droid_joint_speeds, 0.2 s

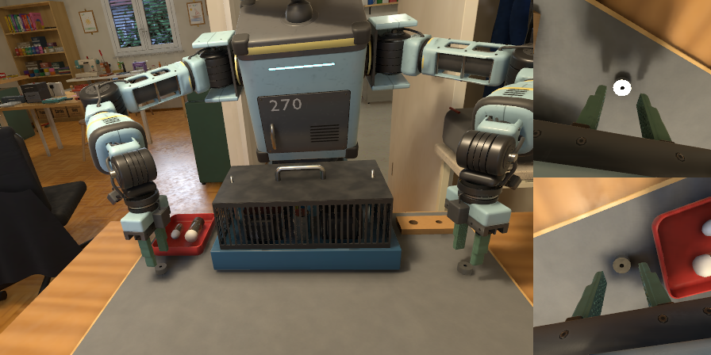R joints 105 56 -97 96 81 -75 -42, 509 -334 245, 0 0 -100, -99 11 -1, 45. L joints 107 53 -101 96 83 -73 -32, 511 317 245, 0 0 -100, 97 24 0, 42. Torso joints 413. Base. Camera 1102 20 691, -90 -14 -41, -11 99 -9

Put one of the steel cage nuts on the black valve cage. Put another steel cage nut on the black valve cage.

[-0.15, -0.06, -0.03, -0.12, -0.10, 0.17, -0.03, 0.64, -0.04, -0.08, -0.20, -0.11, -0.04, 0.24, 0.01, 0.64, -0.008, 0.000, 0.000, 0.00]
